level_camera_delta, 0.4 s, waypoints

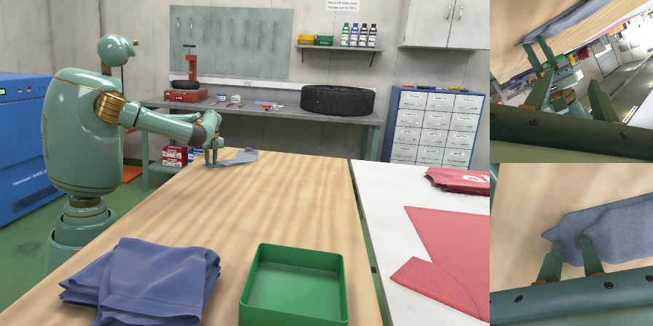R -135 510 1732, 1 100 -1, 86 0 52, 26. L -143 417 1868, 50 25 -83, 74 -63 26, 50. Base. Camera 525, 1 28 96, 100 -5 0

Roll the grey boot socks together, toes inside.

R504502502500500499494 L500500500 B500500500
